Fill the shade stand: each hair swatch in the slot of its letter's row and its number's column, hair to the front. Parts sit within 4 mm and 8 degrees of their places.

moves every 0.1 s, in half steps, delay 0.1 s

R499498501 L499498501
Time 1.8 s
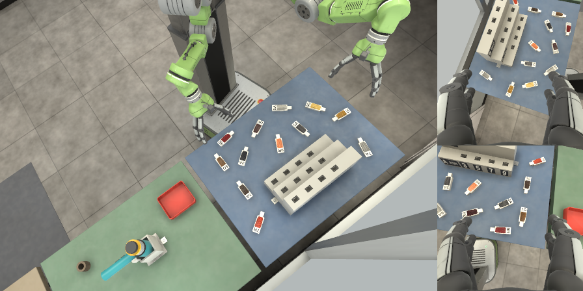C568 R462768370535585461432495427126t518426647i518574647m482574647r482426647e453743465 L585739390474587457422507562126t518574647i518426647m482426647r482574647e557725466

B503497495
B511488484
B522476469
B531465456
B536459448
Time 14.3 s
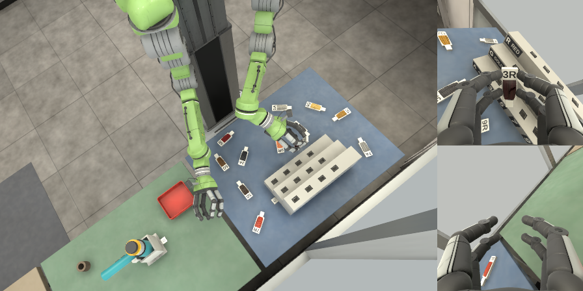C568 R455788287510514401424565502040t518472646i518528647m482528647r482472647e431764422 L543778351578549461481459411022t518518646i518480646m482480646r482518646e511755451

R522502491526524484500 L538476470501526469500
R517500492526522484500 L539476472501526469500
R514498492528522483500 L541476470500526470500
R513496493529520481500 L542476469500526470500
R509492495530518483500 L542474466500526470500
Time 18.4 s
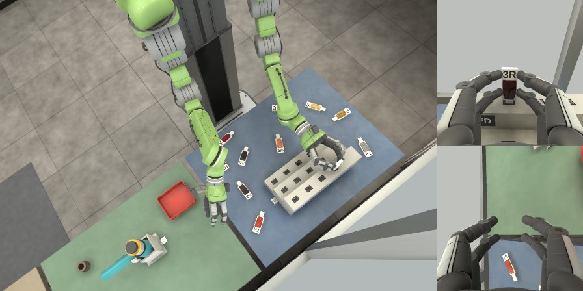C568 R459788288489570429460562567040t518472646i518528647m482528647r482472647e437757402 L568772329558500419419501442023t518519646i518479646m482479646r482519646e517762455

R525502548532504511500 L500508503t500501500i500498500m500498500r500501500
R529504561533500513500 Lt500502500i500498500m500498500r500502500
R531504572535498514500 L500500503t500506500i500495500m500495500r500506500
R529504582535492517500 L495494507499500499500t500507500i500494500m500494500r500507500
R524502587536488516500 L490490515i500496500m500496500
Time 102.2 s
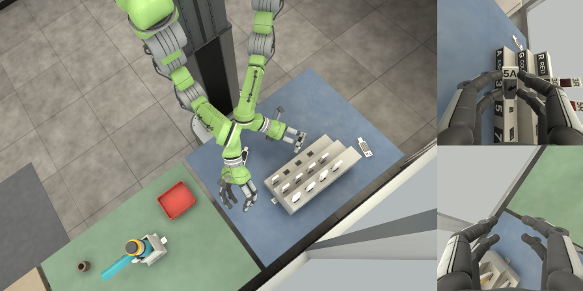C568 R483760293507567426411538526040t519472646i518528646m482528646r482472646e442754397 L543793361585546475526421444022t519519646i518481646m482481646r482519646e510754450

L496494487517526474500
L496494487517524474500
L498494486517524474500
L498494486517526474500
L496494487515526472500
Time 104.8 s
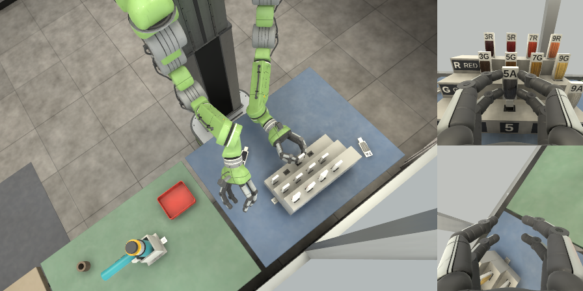C568 R484760293507567426411538526040t519472646i518528646m482528646r482472646e442754397 L540789342559500419419500441022t519519646i518481646m482481646r482519646e514758463

L499508501
L500510503
L500514503
L500514503
L499510501
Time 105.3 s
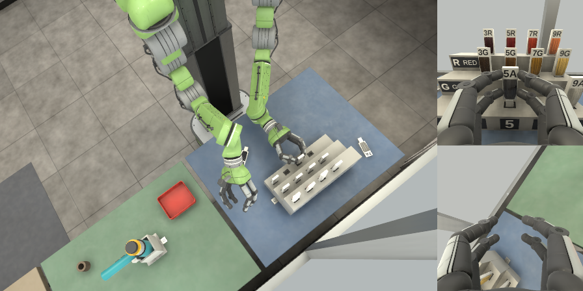C568 R484760293507567426411538526040t519472646i518528646m482528646r482472646e442754397 L540792342559500419419501441022t519519646i518481646m482481646r482519646e514759461

L499506501
L500504503
hold
hold
L499498501
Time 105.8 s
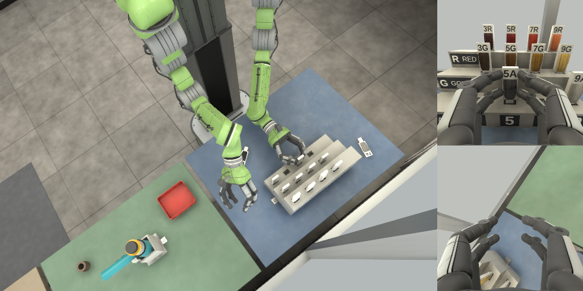C568 R484760293507567426411538526040t519472646i518528646m482528646r482472646e442754397 L540794342559500419419501441022t519519646i518481646m482481646r482519646e514759461

R500500503 Lt500487495i500520492m500519493r500482493
R501508516507500502500 L499504501t500496498i500507498m500507498r500494498
R503516533515500505500 L500510503t500501500i500499500m500499500r500501500
R503524544521498508500 L500512503t500501500i500499500m500499500r500501500
R502532552527498508500 L500508503t500501500i500498500m500498500r500501500
R503536562529498508500 Lt500502500i500498500m500498500r500502500
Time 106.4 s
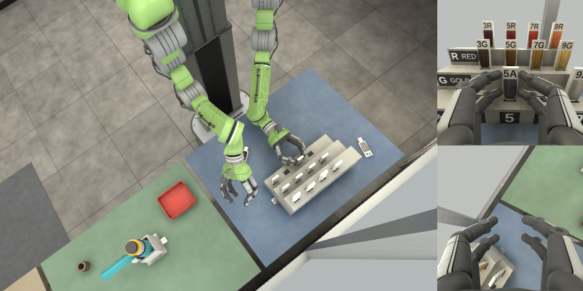C568 R484765302504577436410530530040t519472646i518528646m482528646r482472646e442753398 L540796342559500419419501441026t519521646i518478646m482479646r482522646e513759460

R503542574532498508500 Lt500506500i500494500m500494500r500506500
R502548582534496507500 L495494507t500506500i500494500m500494500r500506500
R504554589535496506500 L491488517500498500500
R504556592535496506500 L490478531501490501500
R504558592537496504500 L497470541504482502500m500499500
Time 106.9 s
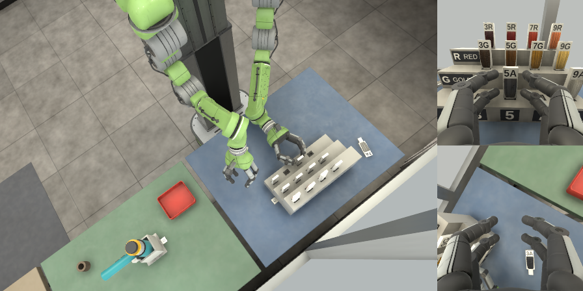C568 R485779324500592462407514534040t519472646i518528646m482528646r482472646e439751402 L539794346561501421421501439039t519528646i518472646m482473646r482528646e514759463

R502560588535496503500 L507466540511474503500t500501500
R502564585534496501500 L517466536517470506500
R501568575533496500500 L527470527522470509500
R502566564530496500500 L537476520525472512500
R501558551527496500500 L549480515526474514500
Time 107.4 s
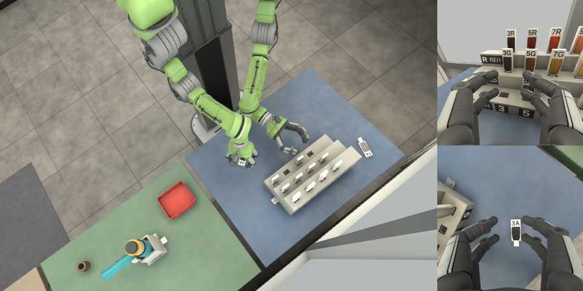C568 R486796345500600490406503533040t519472646i518528646m482528646r482472646e435752407 L545787354577517439437508422040t519528646i518472646m482472646r482528646e514754464

R501548540521496499500 L560480512526478517500
R499534523513496499500 L573482517527484521500
R500518508 L581484523527490524500
R500506503 L588490530527500527500
L591494536526506525500
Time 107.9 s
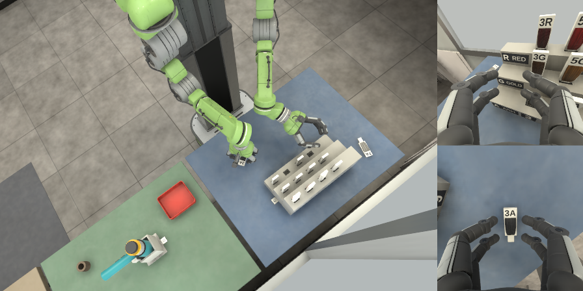C568 R486805351500600501405500531040t519472646i518528646m482528646r482472646e435754407 L564784359577546456444517419040t519528646i518472646m482472646r482528646e514749464

L595498540526514522500
R499500501 L598502541526518517500
L602506536524520508500
Re500502500 L604510527523518498500e512484478
L607512515522510488500
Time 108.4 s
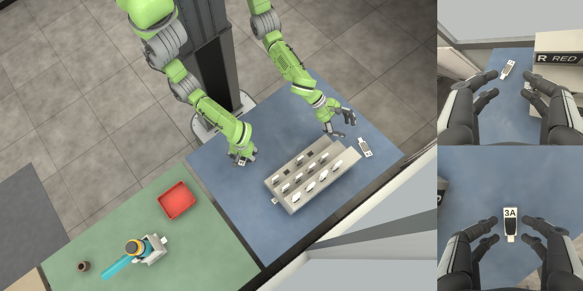C568 R486805351500600500405500531040t519472646i518528646m482528646r482472646e435754407 L591786369565564458430527433040t519528646i518472646m482472646r482528646e515744464

L606510506522506482500
L595508499522502482500
R500498500 L584504496520498487500
L565500497514498492500
L548496499509500495500
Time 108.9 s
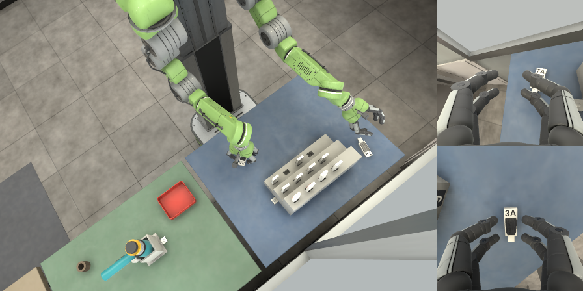C568 R486805351500600500405500531040t519472646i518528646m482528646r482472646e435754407 L616787369571562468434546441040t519528646i518472646m482472646r482528646e525743451

L524498502
L507498502
hold
hold
hold
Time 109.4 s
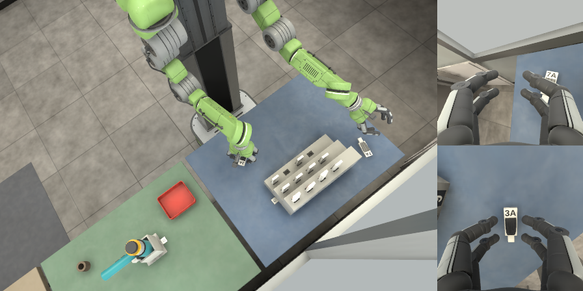C568 R486805351500600500405500531040t519472646i518528646m482528646r482472646e435754407 L619787369572562469434547442040t519528646i518472646m482472646r482528646e527742450

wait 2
R497512500
R496524498t500502500i500498500m500498500r500502500
R497528497t500504500i500496500m500496500r500504500
R499526499r500504500
R497522500t500504500i500496500m500496500r500504500
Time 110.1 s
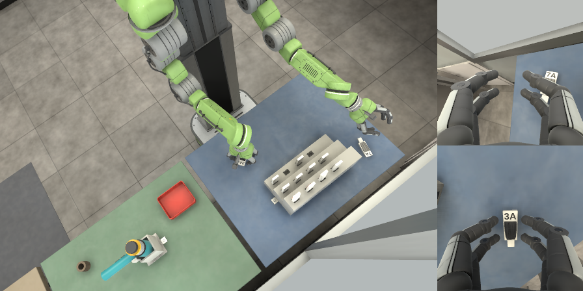C568 R486809350500600500405500531035t519475646i518525646m482526646r482474646e435756407 L619787369572562469434547442040t519528646i518472646m482472646r482528646e527742450

R499516501t500504500i500496500m500496500r500504500
R499508501t500504500i500496500m500496500r500504500
Rt500504500m500496500r500504500
Rt500504500i500496500m500496500r500504500
Rt500499500i500501500r500504500
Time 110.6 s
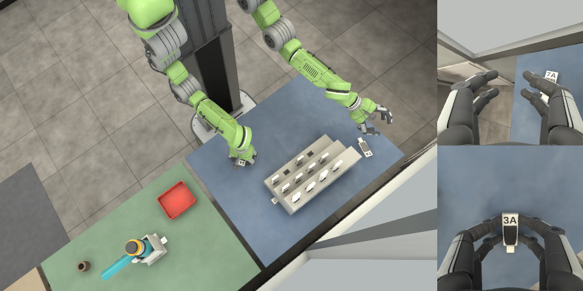C568 R486812350500600500405500531026t519480646i518522646m482521646r482479646e435756407 L619787369572562469434547442040t519528646i518472646m482472646r482528646e527742450

Rt500503499i500495499m500496499r500504499
Rt500510496i500485495m500486495r500514495
R497504503t500517494i500476491m500476491r500523491
R500496503497500500500t500518493i500475490m500475490r500525490
R504488504494498500500t500517493r500524490
R515474505486494497500
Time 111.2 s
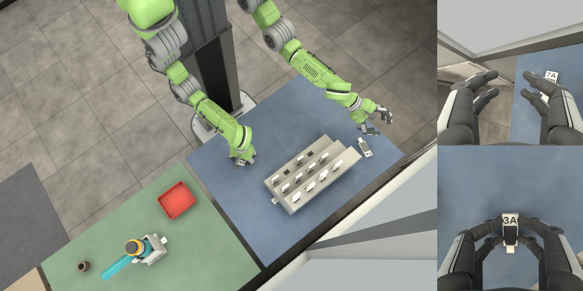C568 R486811350500600498405501531022t519482646i518520646m482519646r482481646e434756408 L619788369572562469434547442040t519528646i518472646m482472646r482528646e527742450

R524464505477490496500m500476490
R530464505472488496500
R534466507466486496500
R539474507465484494500
R545482507465484494500
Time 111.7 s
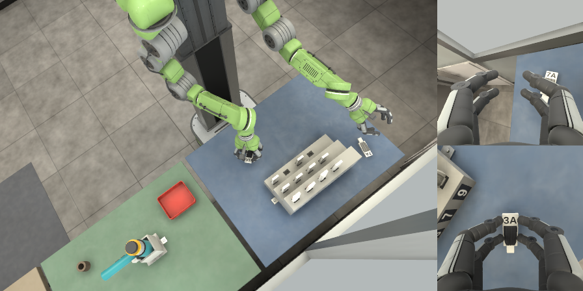C568 R495802351505596473402511518022t519482646i518520646m482519646r482481646e429756411 L619787369572562469434547442040t519528646i518472646m482472646r482528646e527742450

R551486508465484494500
R556486508465484494500
R558484506466484493500
R558482506466484493500
R555482509465484494500
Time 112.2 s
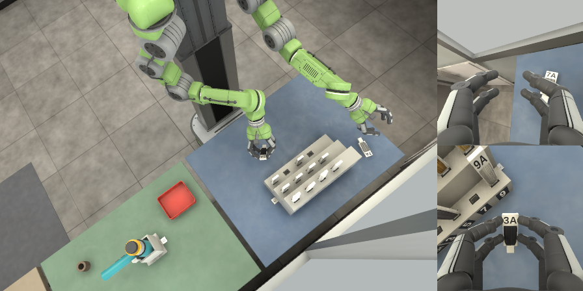C568 R510798351515582446402518499022t519482646i518520646m482519646r482481646e428758410 L619787369572562469434547442040t519528646i518472646m482472646r482528646e527742450

R553482511465484494500
R553482511465484494500
R552484509466484493500
R552484509466482493500
R552486509465482494500
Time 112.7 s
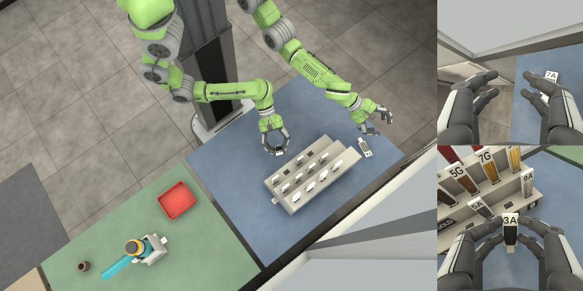C568 R525793353529561426404519479022t519482646i518520646m482519646r482481646e430760409 L619787369572562469434547442040t519528646i518472646m482472646r482528646e527742450

R553484511465484494500
R555484509465484494500
R555486506465484494500
R557486502466484493500
R554488499466482493500
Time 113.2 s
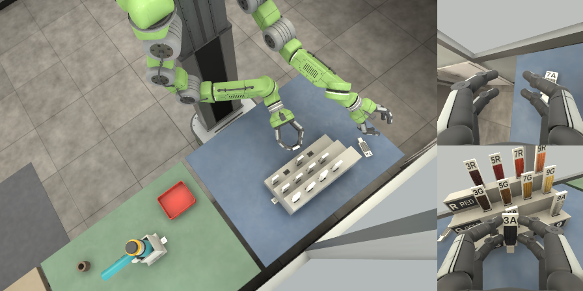C568 R540789354542533416409513460022t519482646i518520646m482519646r482481646e437762408 L619787369572562469434547442040t519528646i518472646m482472646r482528646e527742450

R548492496465482494500
R540500493465482494500
R532504490466484496500
R523506490470486495500
R516506491477488496500
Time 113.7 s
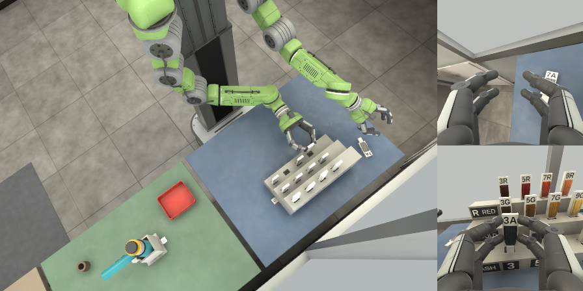C568 R552788352555505417417503445022t519482646i518520646m482519646r482481646e443763408 L619787369572562469434547442040t519528646i518472646m482472646r482528646e527742450

R506506495487492498500
R499506499
hold
hold
hold
R500500500499500501500
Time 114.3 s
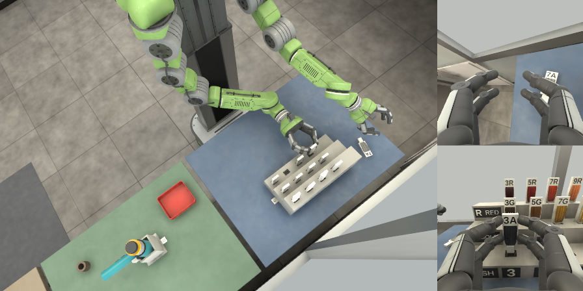C568 R553789351558500419419500442022t519482646i518520646m482519646r482481646e443763408 L619787369572562469434547442040t519528646i518472646m482472646r482528646e527742450

R500502500496498501500
R497506500
R497512500
R499514501
R499514501
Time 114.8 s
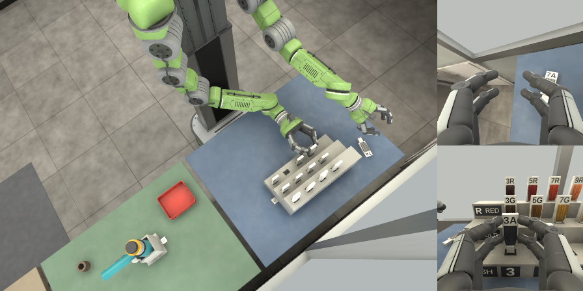C568 R553791351559499419419499441022t519482646i518520646m482519646r482481646e444764407 L619787369572562469434547442040t519528646i518472646m482472646r482528646e527742450

R499510501
R497506500
hold
hold
hold
R499506501t500509497i500487496m500487496r500512496
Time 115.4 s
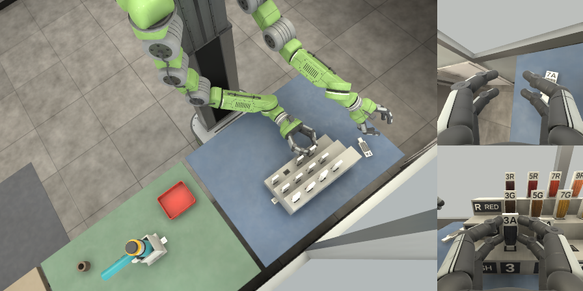C568 R553793351559499419419499441022t519482646i518520646m482519646r482481646e445764407 L619787369572562469434547442040t519528646i518472646m482472646r482528646e527742450

R499512501t500499500i500499500m500499500r500501500
R499512501i500501500m500501500r500499500
R499508501t500499500i500501500m500501500r500499500
Rt500499500i500502500m500502500r500499500
Rt500498500i500502500m500502500r500498500
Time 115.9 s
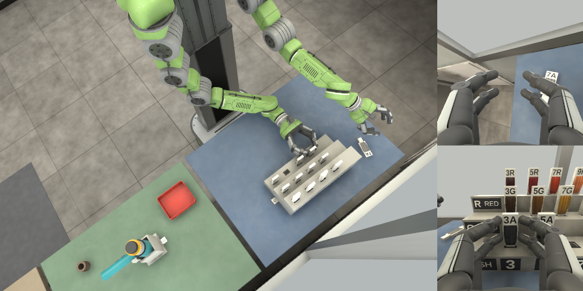C568 R553796351559499419419498441027t519479646i518522646m482522646r482479646e446764407 L619787369572562469434547442040t519528646i518472646m482472646r482528646e527742450

Rt500493500i500507500m500507500r500494500
Ri500505500m500506500r500494500
Rt500495500r500495500
hold
hold
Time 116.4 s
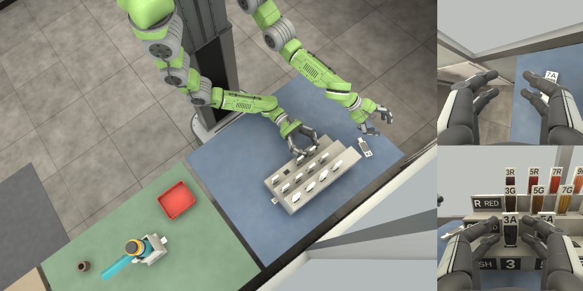C568 R553796351559499419419499441040t519472646i518528646m482528646r482472646e446764407 L619788369572562469434547442040t519528646i518472646m482472646r482528646e527742450

hold
R497498500e497506500 L499496501e501500499
R497496500e494514500 Le501504499
Re490522501 Le501514499
Re490528501 Le500520500
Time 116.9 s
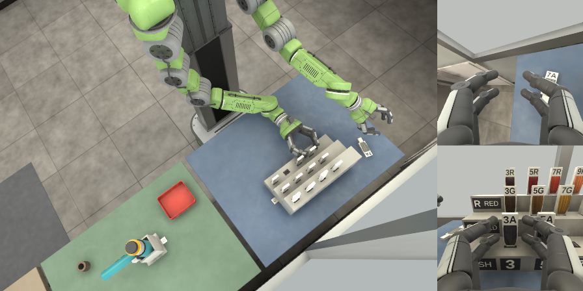C568 R553795351559499419419499441040t519472646i518528646m482528646r482472646e445766407 L619787369572562469434547442040t519528646i518472646m482472646r482528646e527744450

Re490532501 Le501524499
R499498501e490532501 Le501524499
Re490530501 Le502524496
R499500501e492528500 L497498500e502522496
Re494524500 Le502518496
